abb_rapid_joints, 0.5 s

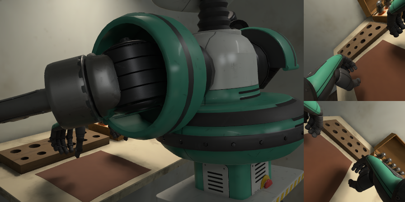R joints -50 138 39 123 49 -44 90, 477 -144 863, 0 1 -100, 98 18 0, 29, tips 15 25 124, 21 68 125, 4 68 125, -12 69 122, -28 71 109. L joints 76 44 -84 122 35 -81 78, 466 55 864, 1 0 -100, -100 3 -1, 28, tips 15 -25 124, 21 -68 126, 4 -68 125, -12 -69 122, -28 -71 109. Torso joints 226. Base. Camera -283 519 1209, 66 -72 -21, -73 -68 2
T_ROB_R: MoveAbsJ [-49.6,137.7,38.6,123.1,49.4,-43.5,89.8], vmax, fine, tool0;
T_ROB_R: g_MoveTo 28.7;
T_ROB_R: Set_thumb [14.6,24.7,124.1];
T_ROB_R: Set_index [21.2,68.3,125.3];
T_ROB_R: Set_middle [3.9,68.5,125.4];
T_ROB_R: Set_ring [-12.1,69.2,122.0];
T_ROB_R: Set_little [-27.7,70.8,109.3];
T_ROB_L: MoveAbsJ [76.0,43.5,-83.6,121.9,35.1,-81.2,78.3], vmax, fine, tool0;
T_ROB_L: g_MoveTo 28.5;
T_ROB_L: Set_thumb [15.1,-24.8,124.2];
T_ROB_L: Set_index [20.9,-68.3,125.6];
T_ROB_L: Set_middle [3.8,-68.2,125.1];
T_ROB_L: Set_ring [-12.4,-69.1,121.7];
T_ROB_L: Set_little [-27.7,-70.5,109.1];
Set_torso [225.8];
Set_base [0.0,0.0,0.0];

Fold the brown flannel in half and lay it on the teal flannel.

T_ROB_R: MoveAbsJ [-59.7,143.4,42.0,121.4,40.1,-47.5,100.0], vmax, fine, tool0;
T_ROB_R: Set_thumb [15.1,24.8,124.2];
T_ROB_R: Set_index [21.3,68.2,125.3];
T_ROB_R: Set_middle [3.8,68.7,125.3];
T_ROB_R: Set_little [-27.6,70.8,109.2];
T_ROB_L: MoveAbsJ [70.6,50.7,-86.4,124.0,28.8,-74.3,78.6], vmax, fine, tool0;
T_ROB_L: g_MoveTo 29.0;
T_ROB_L: Set_thumb [14.8,-25.1,124.4];
T_ROB_L: Set_index [20.7,-68.4,126.0];
T_ROB_L: Set_middle [3.9,-68.5,124.9];
T_ROB_L: Set_ring [-12.4,-69.2,121.7];
T_ROB_L: Set_little [-27.5,-69.7,109.0];
Set_base [0.2,0.0,0.0];
